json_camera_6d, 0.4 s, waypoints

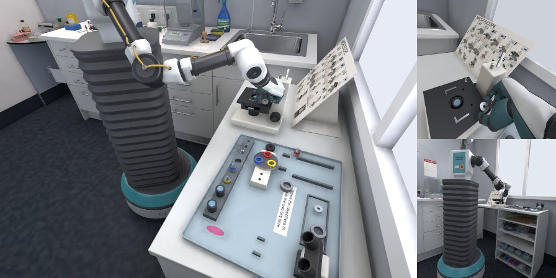R 218 -148 820, -3 50 86, 98 -15 12, 15, tips 15 26 124, 15 68 125, 7 43 73, -10 40 66, -22 39 59. Base. Camera 1382, -3 -76 -65
{"arm": {"position": [0.218, -0.148, 0.820], "rotation": [-0.186, -0.851, 0.490, 0.982, -0.146, 0.120], "gripper": 0.015, "thumb": [0.015, 0.026, 0.124], "index": [0.015, 0.068, 0.125], "middle": [0.007, 0.043, 0.073], "ring": [-0.010, 0.040, 0.066], "little": [-0.022, 0.039, 0.059]}, "base": [0.000, 0.000, 0.000]}

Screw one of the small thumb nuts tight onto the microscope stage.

{"arm": {"position": [0.218, -0.148, 0.819], "rotation": [-0.182, -0.853, 0.489, 0.983, -0.142, 0.118], "gripper": 0.009, "thumb": [0.015, 0.029, 0.124], "index": [0.015, 0.062, 0.125], "middle": [0.007, 0.043, 0.074], "ring": [-0.010, 0.040, 0.066], "little": [-0.022, 0.040, 0.059]}, "base": [0.000, 0.000, 0.000]}
